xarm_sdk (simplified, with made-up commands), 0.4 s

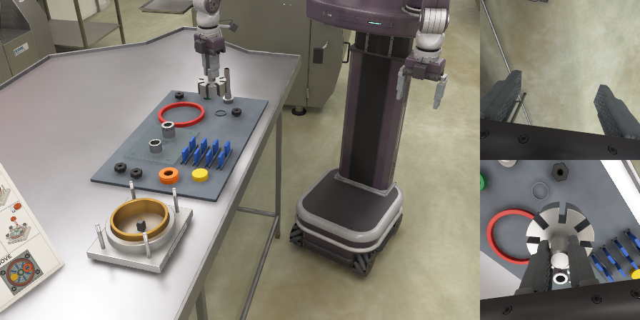R 565 -293 1004, 0 0 -100, 18 98 0, 24. L 375 310 994, 0 0 -100, 0 100 0, 94. Base. Camera 1640 643 1630, -65 -51 -56, -59 80 -3
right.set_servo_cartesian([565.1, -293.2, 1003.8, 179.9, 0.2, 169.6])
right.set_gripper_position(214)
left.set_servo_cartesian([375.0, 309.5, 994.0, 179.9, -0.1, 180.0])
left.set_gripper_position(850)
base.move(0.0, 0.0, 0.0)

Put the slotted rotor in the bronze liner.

right.set_servo_cartesian([565.5, -292.1, 1009.5, 180.0, 0.3, 169.6])
right.set_gripper_position(0)
left.set_servo_cartesian([375.2, 310.6, 993.6, 180.0, -0.1, 180.0])
base.move(65.4, 24.4, 0.0)
